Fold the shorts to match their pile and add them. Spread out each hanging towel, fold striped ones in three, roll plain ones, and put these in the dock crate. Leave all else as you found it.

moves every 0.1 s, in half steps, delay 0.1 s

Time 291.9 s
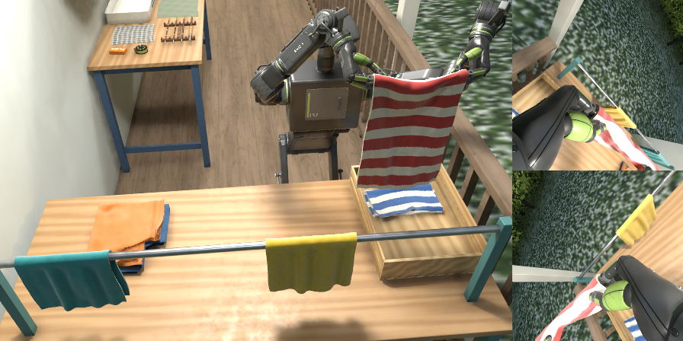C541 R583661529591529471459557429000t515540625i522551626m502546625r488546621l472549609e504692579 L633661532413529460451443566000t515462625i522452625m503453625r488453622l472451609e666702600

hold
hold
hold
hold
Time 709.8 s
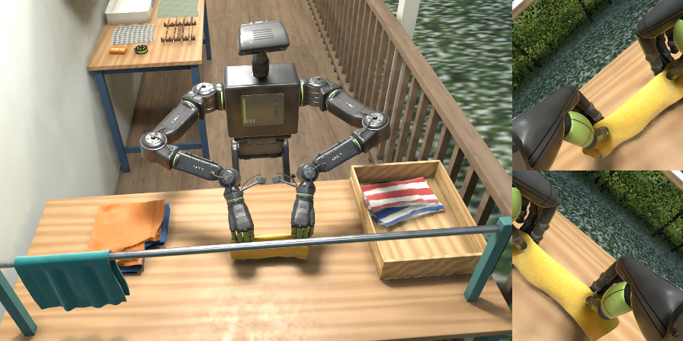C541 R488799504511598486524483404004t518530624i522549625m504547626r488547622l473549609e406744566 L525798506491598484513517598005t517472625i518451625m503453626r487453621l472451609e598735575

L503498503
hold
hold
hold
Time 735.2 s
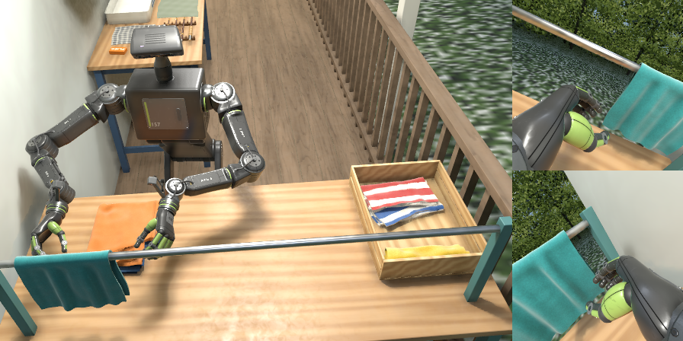C541 R343767469558529424422492438034t515522624i521571625m504571625r488572621l472574609e296762586 L406767472432539437439518577035t515478624i521429625m504428626r487429621l472426609e485769563

R475492487488510483500e517538501 L475494493498482520500
R478494490490510487500e519540500 L479492494497486516500
R486494494493506490500e515528500 L487494498497490511500
R495494497496504493500
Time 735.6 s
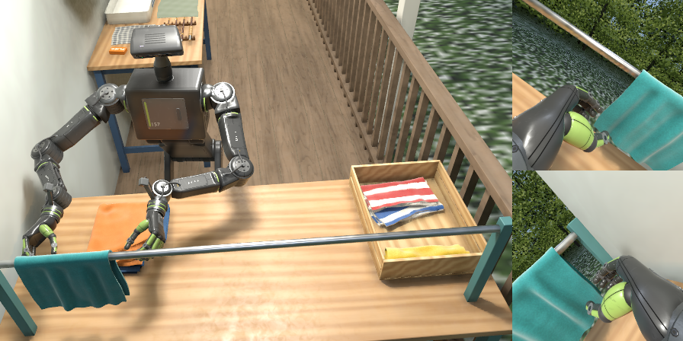C541 R337766466555517418417498444034t515522624i521571625m504571625r488572621l472574609e298768587 L401766470435528429429511569035t515478624i521429625m504428626r487429621l472426609e476771562

L501496502499498503500
hold
hold
hold
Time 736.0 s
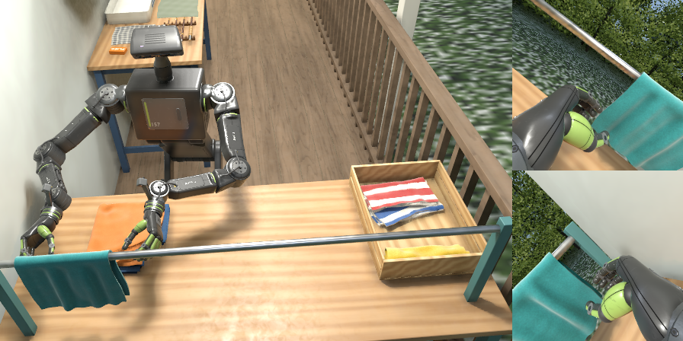C541 R336766465554514417417499445034t515522624i521571625m504571625r488572621l472574609e299769587 L400766470436527428427510568035t515478624i521429625m504428626r487429621l472426609e475772562

hold
L503498501
R503496503 L504500501
hold
R503496503 L503498501
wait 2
R503498497 L501498497
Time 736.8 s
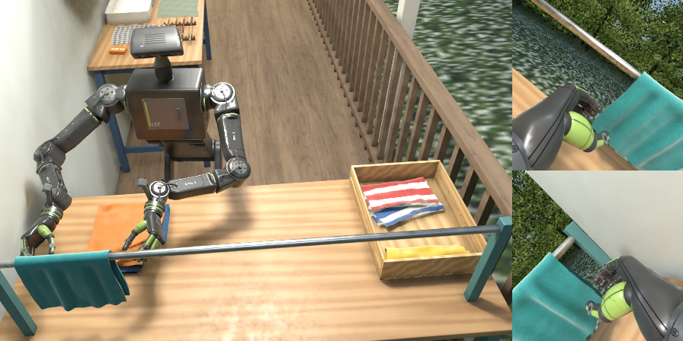C541 R337765465555514417417499445034t515522624i521571625m504571625r488572621l472574609e299769587 L400766470436527428427510568035t515478624i521429625m504428626r487429621l472426609e475772562

R503498491e513508490 L501498491
R506496486e519510486 L503496484
R507498481501500502500e522508483 L502496480
R506496479 L502496479
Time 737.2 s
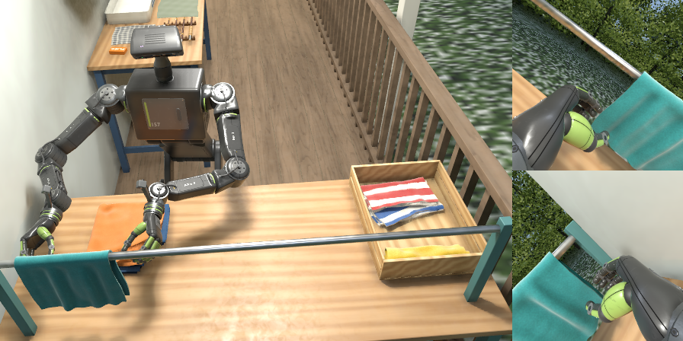C541 R337766463555515418417499445034t515522624i521571625m504571625r488572621l472574609e302771584 L400766467436527428427510568035t515478624i521429625m504428626r487429621l472426609e474771561

R506498477 L502496479
R504496478 L502496479
R504496480 L502498480501500502500
R506498479 L502498480
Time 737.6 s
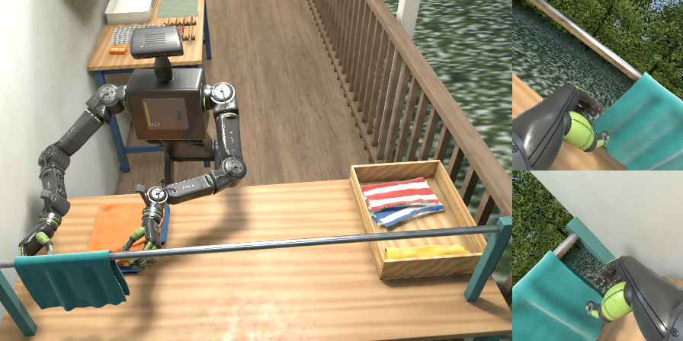C541 R338766457555515418417498445034t515522624i521571625m504571625r488572621l472574609e306770581 L400766461436527428427509568035t515478624i521429625m504428626r487429621l472426609e471769560

R506498479 L502496479
R506496477 L502496479
R506496477 L502496479
R506496479 L502498479
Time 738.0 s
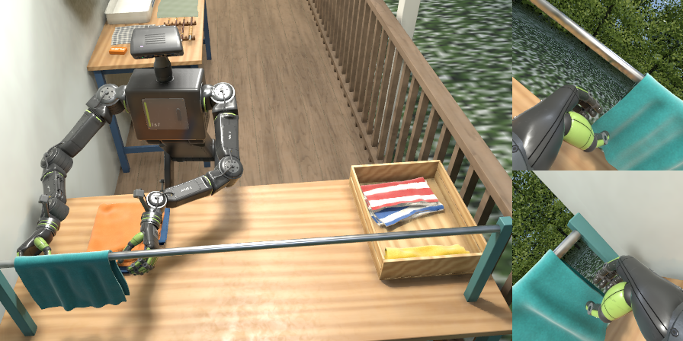C541 R339766452555515418417498444034t515522624i521571625m504571625r488572621l472574609e310769576 L400766456436527428427509568035t515478624i521429625m504428626r487429621l472426609e467768559

R505498482 L502498480
R503498484500500500500 L502496485
R505496488 L501496489
Le494488495
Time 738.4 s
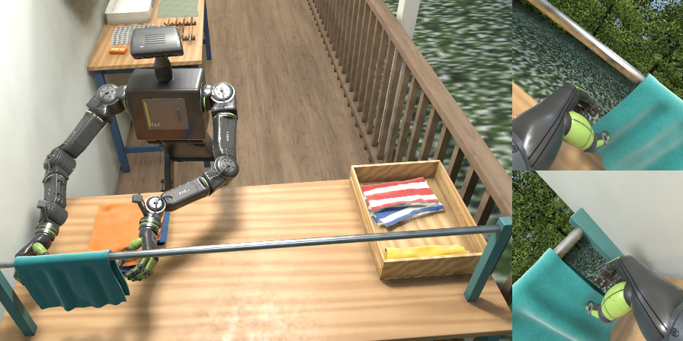C541 R339766447555515418417499444034t515522624i521571625m504571625r488572621l472574609e314768573 L399766452436527428428509568035t515478624i521429625m504428626r487429621l472426609e464766558

hold
hold
hold
hold
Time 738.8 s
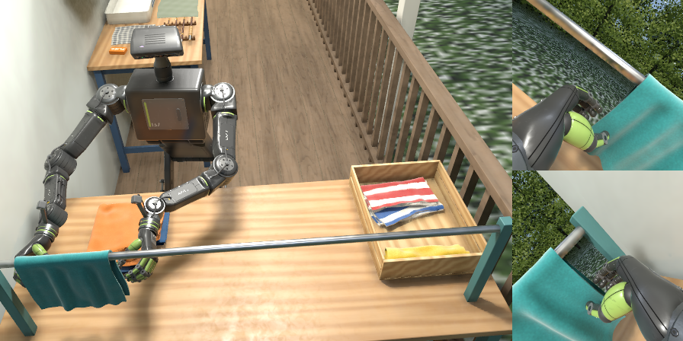C541 R339766447555515418417498444034t515522624i521571625m504571625r488572621l472574609e314768573 L399766452436527428427509568035t515478624i521429625m504428626r487429621l472426609e464765558

hold
R503496503501496502500 L503498501502504499500
R505496503501492504500 L501496502501506497500
R505496503502488506500 L498496501501506496500
R508496504502484508500 L492496502503508495500
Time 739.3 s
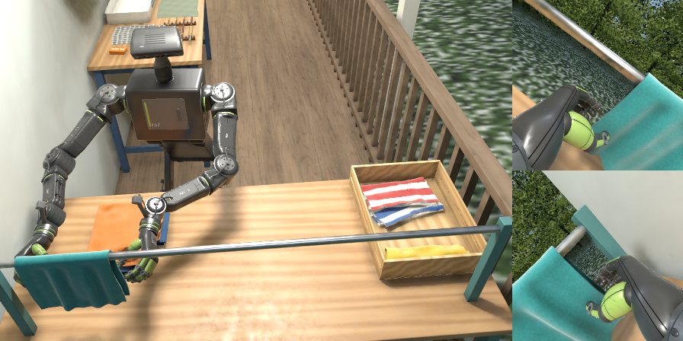C541 R340766447559517421420497440034t515522624i521571625m504571625r488572621l472574609e313766573 L399766451434529431430510571035t515478624i521429625m504428626r487429621l472426609e465764557

R508496504502482508500 L492496502503510495500
R510496505502482506500 L492496502503510495500
R510496505502482506500 L494498500503510495500
R512494505502482508500 L492496500503510495500
